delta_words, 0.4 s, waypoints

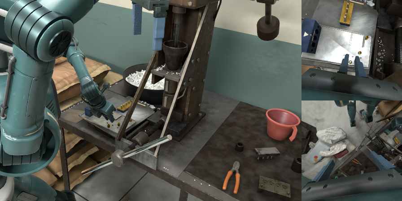R 2 204 663, 0 100 0, -41 0 91, 110. L -141 708 1067, 29 86 41, 81 0 -58, 18. Base. Camera 800, 3 49 87, 100 -6 0

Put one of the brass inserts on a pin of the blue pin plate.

R right 0 L left 4 down 4 near 7 ccw 2 B500500500
